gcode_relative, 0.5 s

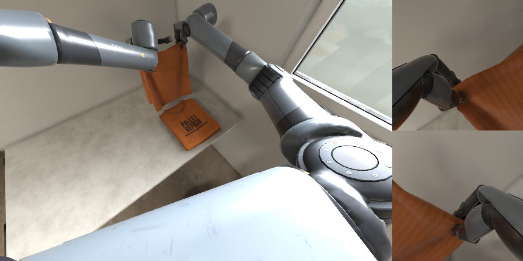R 836 -165 396, 32 14 -94, 88 33 35, 2, tips 12 32 123, 24 49 124, 6 52 125, -13 48 121. L 758 27 394, 31 11 -94, -88 -33 -33, 2, tips 19 -33 124, 24 -52 126, 6 -52 125, -13 -48 121. Base. Head -18 58. Camera 116 -21 730, 50 -16 -85, -31 -95 0

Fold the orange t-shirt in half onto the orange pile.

T1 G91 G1 X3.4 Y1.2 Z-20.5 A0.0 B0.0 C0.0 S0.1
T2 G91 G1 X3.5 Y1.4 Z-20.0 A0.0 B0.0 C0.0 S0.0
